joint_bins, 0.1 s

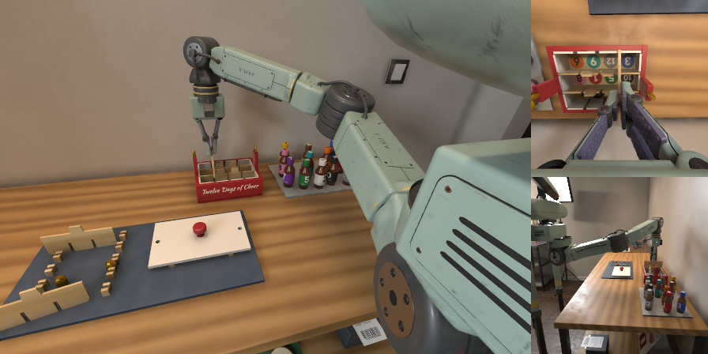R joints 17 104 -80 69 -80 104 -125, 797 197 137, -1 0 -100, 0 100 0, 3. Torso joints 618. Base. Camera 131 222 418, 83 -24 -50, -26 -97 3

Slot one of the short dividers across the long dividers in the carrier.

128 128 128 128 128 128 128 0 128 128 128 128
